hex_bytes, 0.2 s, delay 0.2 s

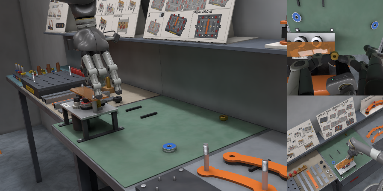R -165 224 939, 3 100 -5, 50 -6 -87, 19, tips 0 -24 159, 30 95 176, 0 18 160, -30 96 176. Base. Camera 388, -2 27 96, 100 9 0

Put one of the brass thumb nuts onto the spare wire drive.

7F27F08157FB8007DEF97800800800800800800800800800800800800800800800
